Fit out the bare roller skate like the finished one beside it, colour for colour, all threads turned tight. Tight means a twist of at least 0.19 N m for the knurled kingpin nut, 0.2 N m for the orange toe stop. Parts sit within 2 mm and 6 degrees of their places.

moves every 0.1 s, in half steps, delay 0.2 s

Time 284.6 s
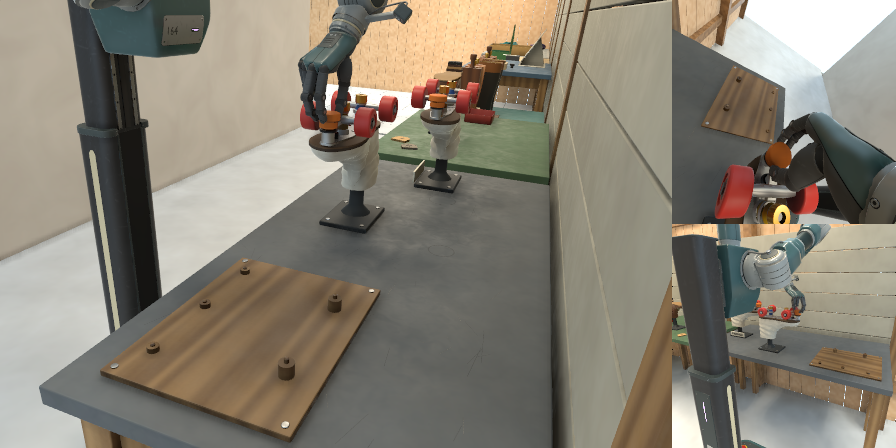C523 R503545475500600499437500423033t516523624i524572626m506571625r490543556l478542551e464451457

Rt501515497i499489498m500493498
R500498504t500506499i500496499m500497499
R500498504502496501500t500499500i500501500m500501500
R500496504502490501500m500501500
R498494504500480500500t500498500i500501500m500502500e497502489
R498494504498450499500t500498500i500502500m500502500e490518463
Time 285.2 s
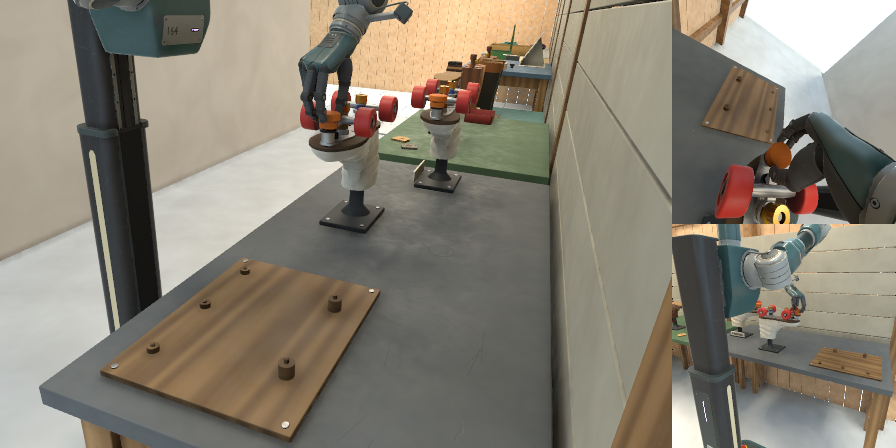C523 R503545475500600500439500421037t517521625i524574626m506572625r490543556l478542551e464451457

R499496502500416500500t500495500i500504500m500505500r500500501l500500501
R499498502500396500500t499495500i499505500m500505500r500499502l501498503
R499496502498392499500i500503500r500498506l500499503
R497498505498392499500i500501500m501501500r500499504l501498505e458502442
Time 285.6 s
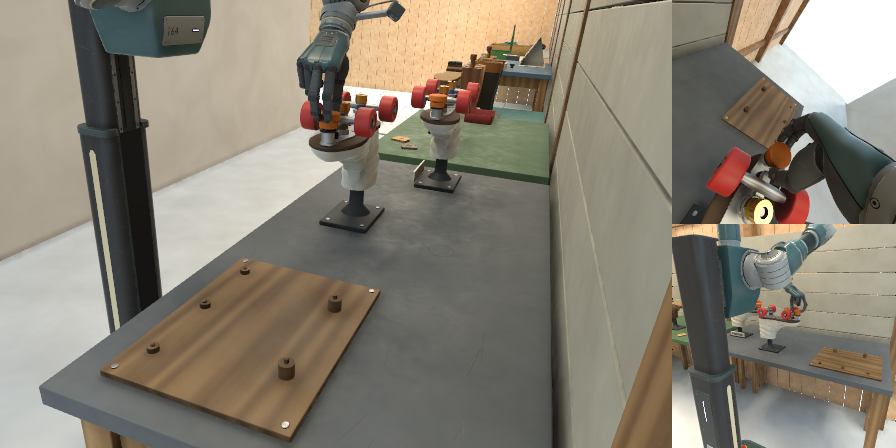C523 R504545474500600500484500401045t516517624i524577626m506577625r490542557l478541552e460452450

R499498502498392499500
R499500502498392499500r500500502l500500503
R499498502498392499500i500499500r500500502l500500502e427532411
R498498504498392499500r500500502l500500502e416564394
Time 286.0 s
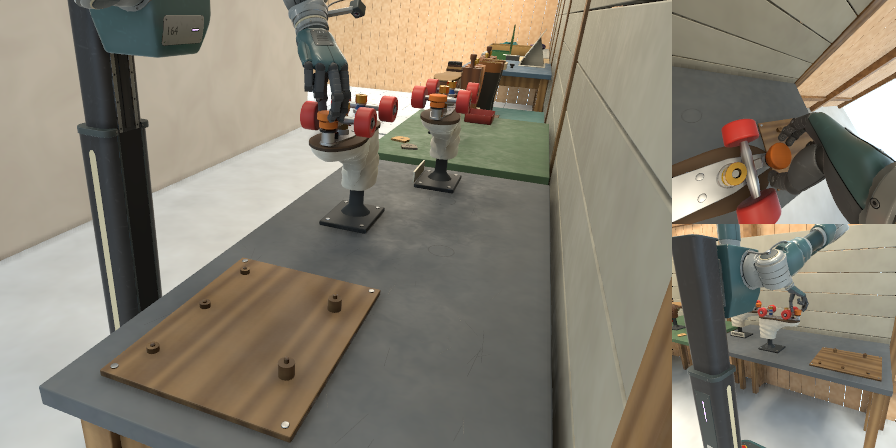C523 R504544475500600500556500417048t516516624i524579626m507578625r490541562l479539557e450452438

R498500499500392500500r500500502
R501500498501392498500r500500502
R501498503501394498500e419518452
R501498503499408497500
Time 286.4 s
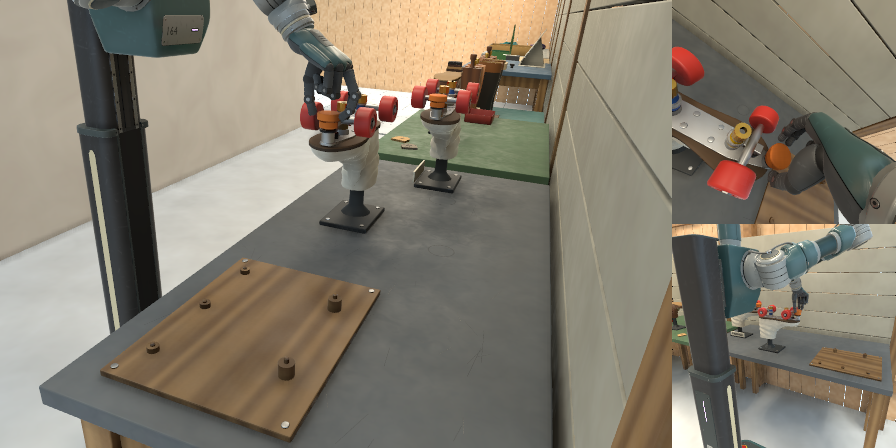C523 R503545475499600500598501478047t516515624i524578626m507578625r490541565l478539559e433462420

R501498503498426499500r500499501
R500500500500436500500
R502498501500440500500
R502496501501442498500e487536482
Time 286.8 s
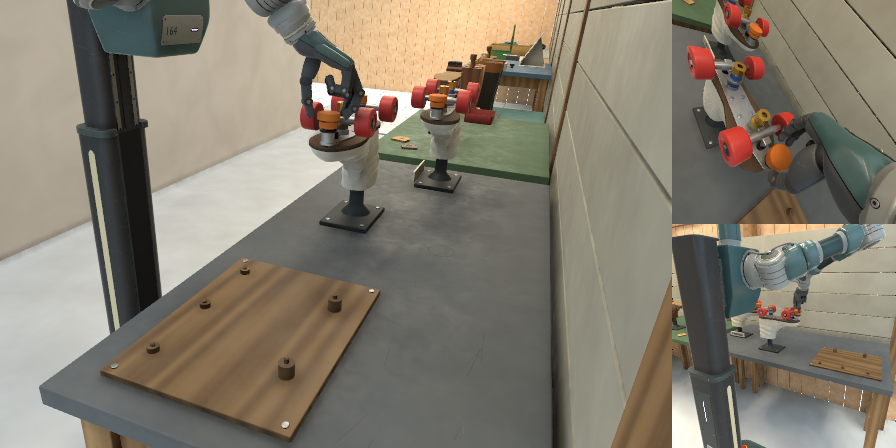C523 R503545475499600499594501534047t516515624i524578626m507578625r490540566l478539559e424461417

R501498503501442498500e490570472
R497502501500440500500e494590469
R497500501498430499500e507598479
R497500501497416501500e525596491
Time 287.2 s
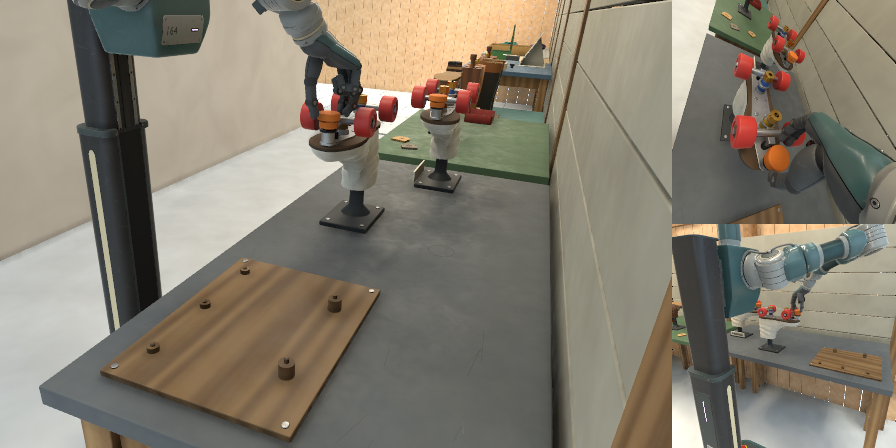C523 R504544475500600500573500568047t516515624i524578626m507578625r490540566l478539559e423472413

R499500502497406501500
R500500504500398500500
R499498506501400498500
R498500504500416500500e561512530
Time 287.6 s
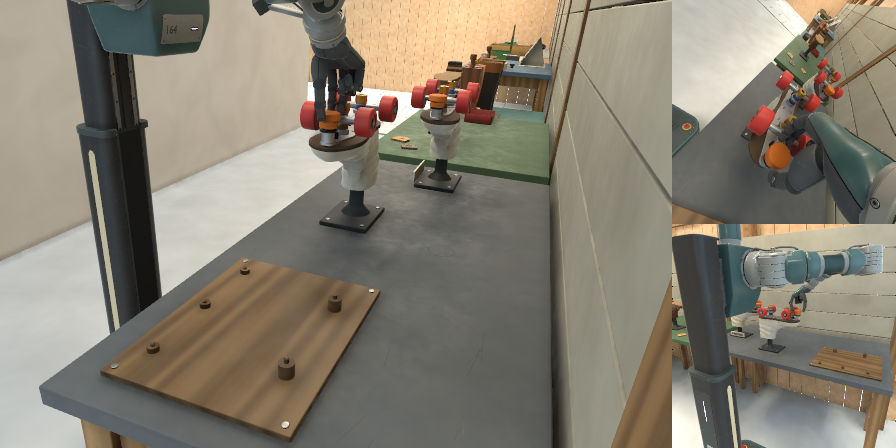C523 R504544474499600499520501598047t516515624i524578626m507578625r490540566l478539559e431486413

R499500502498438499500
R497506501498458499500
R498506504500474500500
hold
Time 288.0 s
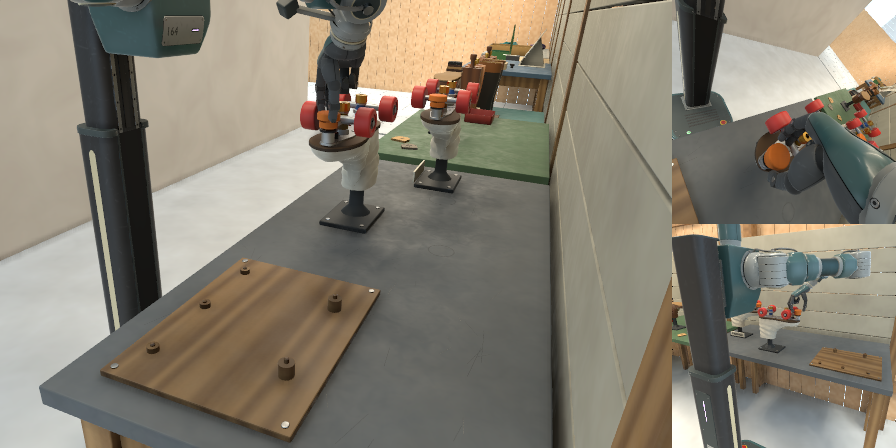C523 R503545475500600500470500596047t516515624i524578626m507578625r490540566l478539559e441488418

R498502504
R499500502498500499500
hold
Rt499502500i500496500m500498500
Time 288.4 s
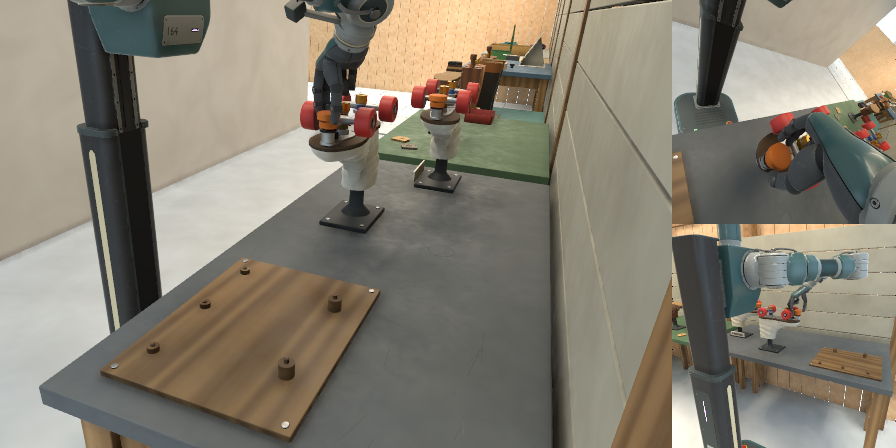C523 R503546475500600500468500595047t516515624i524578626m507578625r490540566l478539559e442489419

R498500504t499505500i500494500m500495500
Ri500493499
R498500504500502500500t500505500i500495500m500495500
R499500502500506500500t500504500i500498500m500495500
